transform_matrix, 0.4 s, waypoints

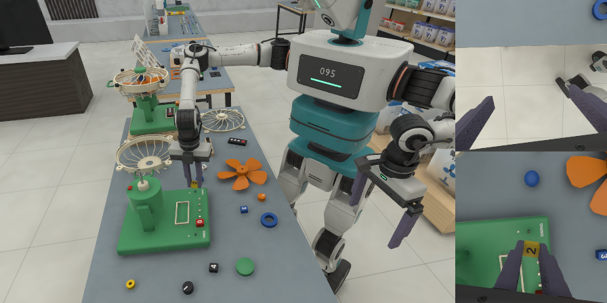R 500 -248 100, -1 0 -100, -61 80 0, 25. L 350 285 208, 0 0 -100, -46 -89 0, 128. Base. Camera 916 352 756, -57 -58 -59, -70 71 -2
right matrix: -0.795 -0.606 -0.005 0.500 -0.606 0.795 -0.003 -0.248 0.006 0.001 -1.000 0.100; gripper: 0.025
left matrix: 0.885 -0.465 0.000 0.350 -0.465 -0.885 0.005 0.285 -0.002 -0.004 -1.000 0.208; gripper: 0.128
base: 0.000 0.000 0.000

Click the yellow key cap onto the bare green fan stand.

right matrix: -0.643 -0.766 0.000 0.542 -0.766 0.643 0.006 -0.180 -0.005 0.004 -1.000 0.088; gripper: 0.000
left matrix: 0.885 -0.465 -0.001 0.350 -0.465 -0.885 0.003 0.285 -0.002 -0.002 -1.000 0.208
